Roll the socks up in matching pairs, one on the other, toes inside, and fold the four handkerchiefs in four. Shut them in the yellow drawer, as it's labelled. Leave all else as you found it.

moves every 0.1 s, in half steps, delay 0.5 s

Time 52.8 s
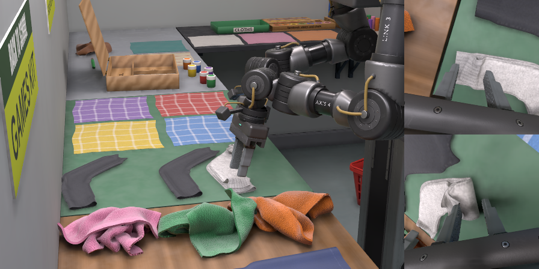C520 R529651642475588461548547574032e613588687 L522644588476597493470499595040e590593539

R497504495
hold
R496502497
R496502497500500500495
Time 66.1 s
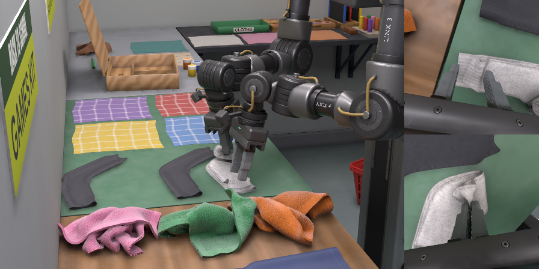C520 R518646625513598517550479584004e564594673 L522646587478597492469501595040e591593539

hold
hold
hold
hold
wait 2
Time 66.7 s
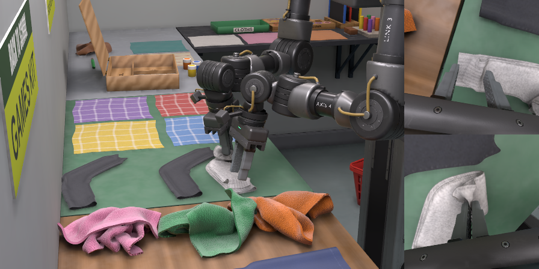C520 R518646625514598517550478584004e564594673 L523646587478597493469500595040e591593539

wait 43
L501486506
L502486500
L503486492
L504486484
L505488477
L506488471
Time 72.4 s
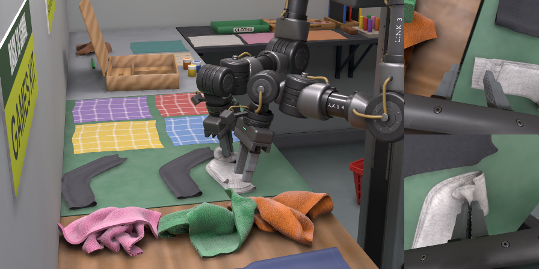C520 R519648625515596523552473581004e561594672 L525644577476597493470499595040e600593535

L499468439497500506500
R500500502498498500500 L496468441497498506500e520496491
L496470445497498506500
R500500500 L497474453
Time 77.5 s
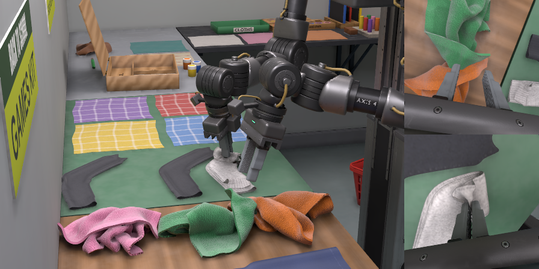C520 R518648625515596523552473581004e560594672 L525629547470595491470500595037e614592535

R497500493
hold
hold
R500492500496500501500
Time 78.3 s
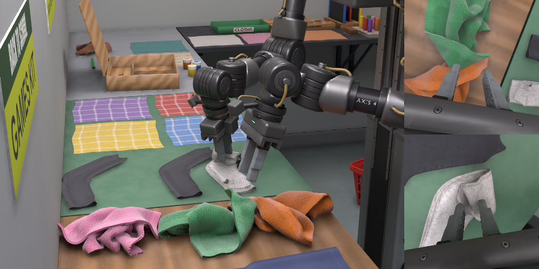C520 R517648622515596523552472581024e558593669 L525629547470595491470500595037e614592535

R500478500482500510500
R503488505482496512500
R507496509480492513505
R514500518478490513500
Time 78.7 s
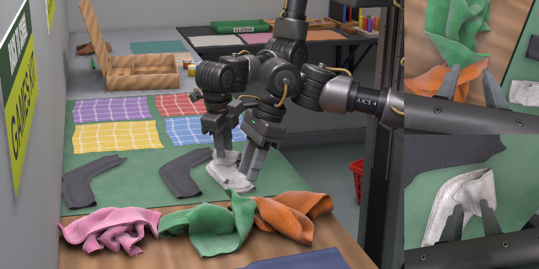C520 R516645622511598518553479582030e560594671 L525629547470595491470500595037e614592535

R517500525476488513500
R518498529476488513500
R518498527478488513505
R515500522482492510500
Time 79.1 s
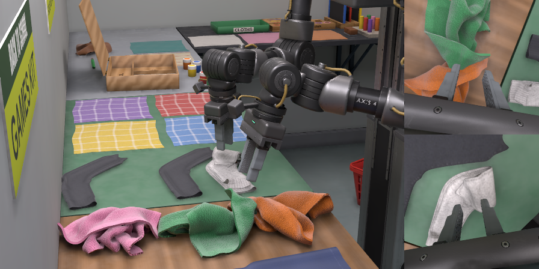C520 R516641622503600506553494585035e566595675 L525629547470595491470500595037e614592535

R510500516489494506500
R505500509
hold
hold
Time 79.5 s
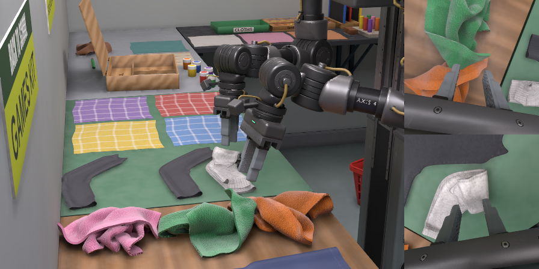C520 R520641627494599488545513588040e579596683 L525629547470595491470500595037e614592535

hold
hold
R500502500495502503503
R500506502491504505500
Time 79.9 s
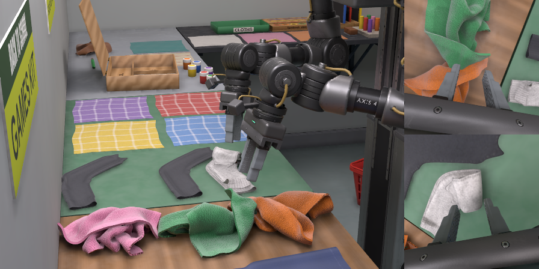C520 R522640630491598481541521589040e590595683 L525629547470595491470500595037e614592535

R500504502491504505500
hold
R500500500500500502503e503498494
R500506502491504505500e524494485
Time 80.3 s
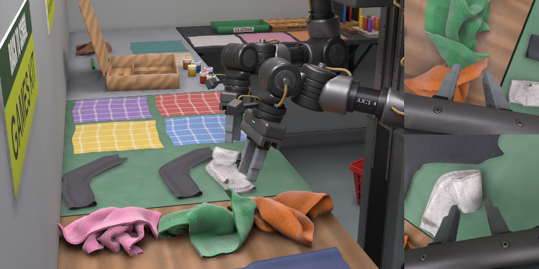C520 R521641630490598481542522588040e591595684 L525629547470595491470500595037e614592535

R497512504482510510500
R501510504483508508500
R502502502491504505500e517494492
R500500500
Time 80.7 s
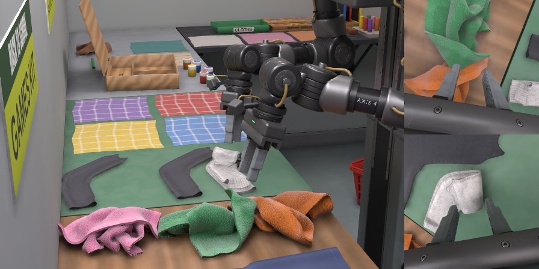C520 R521641630488597477543526587046e594594682 L525629547470595491470500595037e614592535

R498502502502500500503e482508530
R498508502493504503500e497504524
R497514506482508510506e514498532
R499518504478510511500e524494530
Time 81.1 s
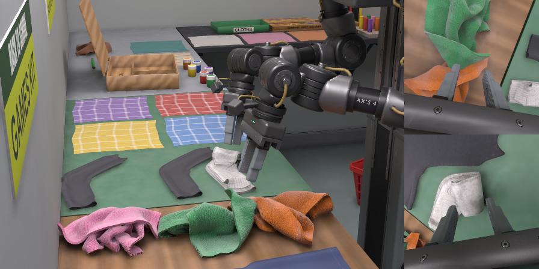C520 R521643630482593469545536582046e602592677 L525629547470595491470500595037e614592535

R502516502482508510505
R498516500489506506500
R496516499
R496516497
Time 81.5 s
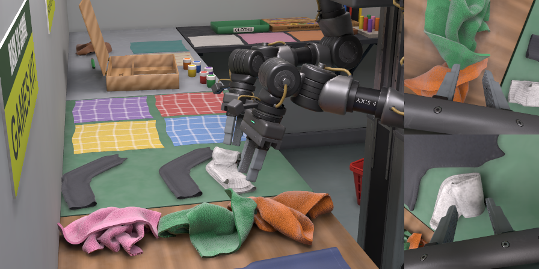C520 R521644631480592466546539580046e600593682 L524629547470595491470500595037e614592535

R497516495
R497514495
R497512495500500500493
R498508498
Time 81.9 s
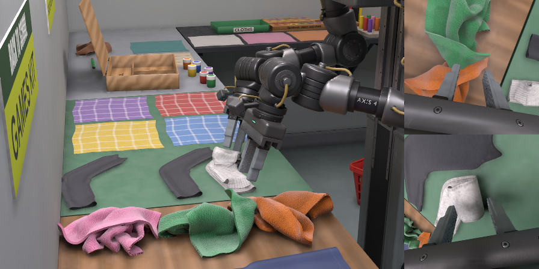C520 R521648631472586458547550572051e604592687 L525629547470595491470500595037e614592535

R498506498500500500495
R498506500
R500504498500500500494
R498506498
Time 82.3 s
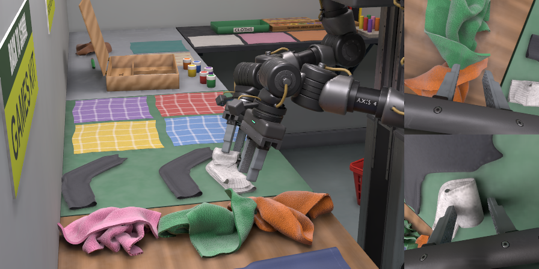C520 R520651630472586458547550572044e603592687 L525629547470595491470500595037e614592535

R498504498
hold
R498504498500500500494
hold
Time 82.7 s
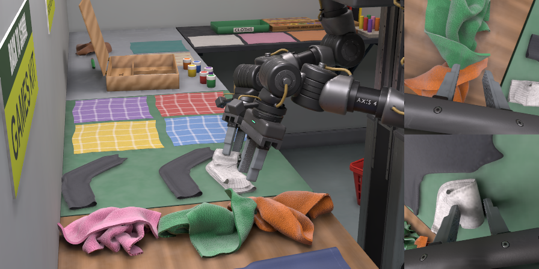C520 R520652630473587458547550572034e603592687 L525629547470595491470500595037e614592535

R498502498
hold
R498502498500500502494
hold
R498500498500500500495
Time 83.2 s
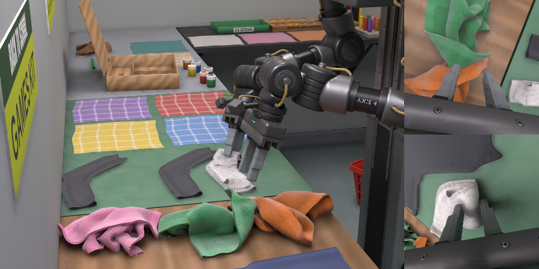C520 R520652630473587458547550573027e602592686 L525629547470595491470500595037e614592535

R498498498
R498498498500500500494
R498498498
R496500497500500500495
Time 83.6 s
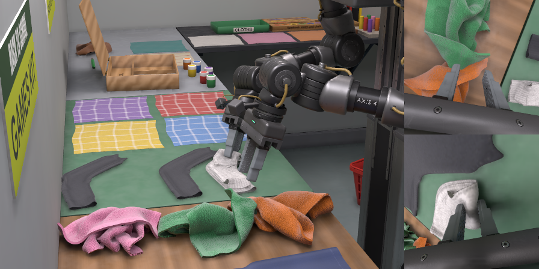C520 R520652630472587458547550573021e602592687 L525629547470595491470500595037e614592535

R496500497
R498498498
R500498500500500500495
R500500500500500500495
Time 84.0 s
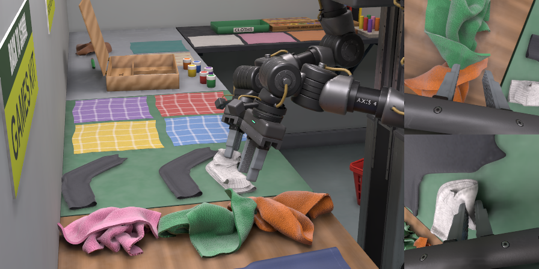C520 R519652629472587458547550573012e602592686 L525629547470595491470500595037e614592535

hold
hold
hold
hold
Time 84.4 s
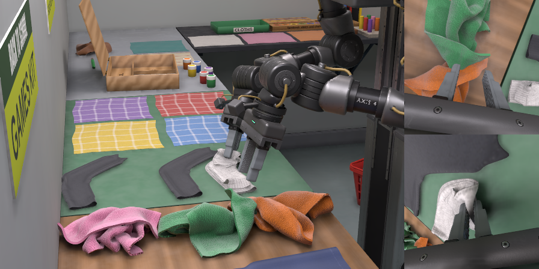C520 R519652629472587458547550573009e602592686 L525629547470595491470500595037e614592535

R500498498502500498500
R498494498507500495500
R497492495513500492500
R497490493520500489500
R495488493522500485500
R495486491525500481500
R495484491527500482500
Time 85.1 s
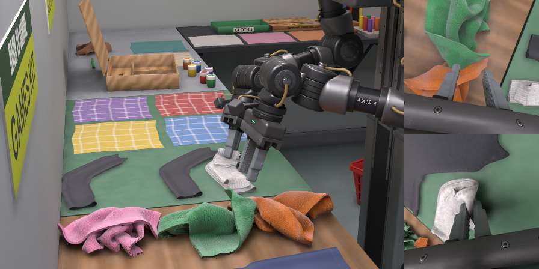C520 R519652629473587460548548573009e601592686 L525629547470595491470500595037e614592535

R497484493527498484500
R497484492522494487500
R495484489520488491500
R495482489521486493500
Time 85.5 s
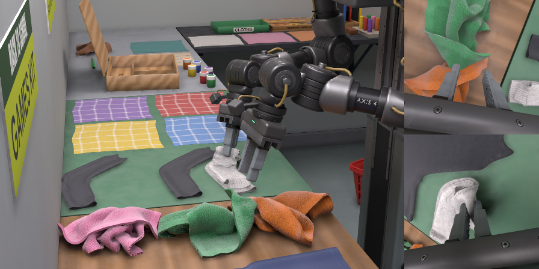C520 R518649627481594472551534579009e595594686 L525629547470595491470500595037e614592535

R495482489521486493500
R494482487519486495500
R494482485519484495500
R496486485519484493500
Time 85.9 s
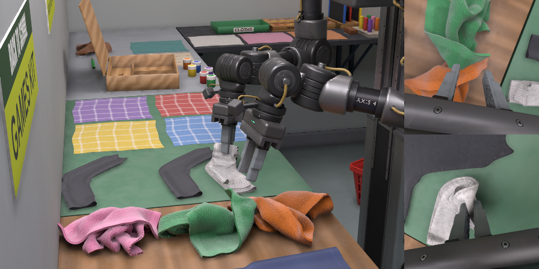C520 R517646626491599488552515584009e580596686 L525629547470595491470500595037e614592535

R496492485519486493500
R498496484517484496500
R498500484516480498500
R498502484514480500500
